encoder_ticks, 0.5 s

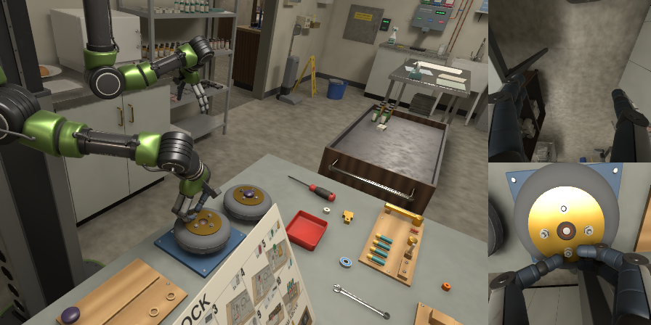R joints -31 17 70 35 -65 117, 505 101 77, 1 0 -100, -8 -100 0, 17, tips 0 -18 129, 12 17 130, -12 16 131. L joints 63 -8 118 -43 -111 -86, 167 551 193, 4 13 -99, -98 17 -1, 126, tips 0 75 145, 12 -74 147, -12 -74 147. Torso joints 845. Base. Camera 879 -457 648, -35 79 -50, 88 46 12
1695,2240,2842,2446,1310,3374,17,0,-18,129,12,17,130,-12,16,131,2764,1962,3394,1562,790,1073,126,0,75,145,12,-74,147,-12,-74,147,845,0,0,2048

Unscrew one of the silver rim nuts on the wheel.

1695,2240,2841,2446,1310,3373,0,0,-8,129,12,8,130,-12,7,131,2764,1962,3394,1562,790,1073,126,0,75,145,12,-74,147,-12,-74,147,845,0,0,2048
